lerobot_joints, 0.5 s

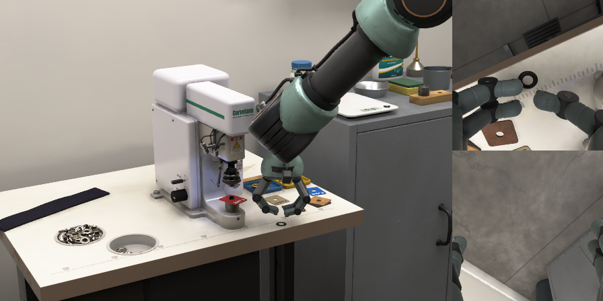R joints 25 0 83 0 -108 -90, 544 -237 96, 0 0 -100, 0 100 0, 126, tips 0 -75 146, 12 74 147, -12 74 147. L joints 4 43 76 42 -82 -82, 432 534 21, 3 3 -100, -30 95 1, 10, tips 0 14 129, 12 -13 130, -12 -13 130. Torso joints 753. Camera -1071 194 646, 91 28 -30, 29 -96 -2
{"right_j1.pos": 24.9, "right_j2.pos": -0.1, "right_j3.pos": 82.6, "right_j4.pos": -0.1, "right_j5.pos": -107.6, "right_j6.pos": -90.0, "right_grip.pos": 100, "right_thumb_x.pos": 0.0, "right_thumb_y.pos": -74.9, "right_thumb_z.pos": 145.6, "right_index_x.pos": 11.5, "right_index_y.pos": 73.6, "right_index_z.pos": 146.7, "right_middle_x.pos": -11.5, "right_middle_y.pos": 73.6, "right_middle_z.pos": 146.7, "left_j1.pos": 4.4, "left_j2.pos": 42.8, "left_j3.pos": 76.1, "left_j4.pos": 41.8, "left_j5.pos": -82.0, "left_j6.pos": -81.9, "left_grip.pos": 8, "left_thumb_x.pos": 0.0, "left_thumb_y.pos": 14.2, "left_thumb_z.pos": 128.9, "left_index_x.pos": 11.5, "left_index_y.pos": -12.5, "left_index_z.pos": 130.2, "left_middle_x.pos": -11.5, "left_middle_y.pos": -12.8, "left_middle_z.pos": 130.0, "t1.pos": 753.1}

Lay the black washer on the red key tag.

{"right_j1.pos": 24.9, "right_j2.pos": -0.1, "right_j3.pos": 82.7, "right_j4.pos": -0.1, "right_j5.pos": -107.6, "right_j6.pos": -90.1, "right_grip.pos": 100, "right_thumb_x.pos": 0.0, "right_thumb_y.pos": -74.9, "right_thumb_z.pos": 145.6, "right_index_x.pos": 11.5, "right_index_y.pos": 73.6, "right_index_z.pos": 146.8, "right_middle_x.pos": -11.5, "right_middle_y.pos": 73.6, "right_middle_z.pos": 146.8, "left_j1.pos": 6.9, "left_j2.pos": 40.7, "left_j3.pos": 70.8, "left_j4.pos": 40.7, "left_j5.pos": -81.4, "left_j6.pos": -87.2, "left_grip.pos": 17, "left_thumb_x.pos": 0.0, "left_thumb_y.pos": 20.2, "left_thumb_z.pos": 129.7, "left_index_x.pos": 11.5, "left_index_y.pos": -19.2, "left_index_z.pos": 131.1, "left_middle_x.pos": -11.5, "left_middle_y.pos": -18.4, "left_middle_z.pos": 131.0, "t1.pos": 753.1}
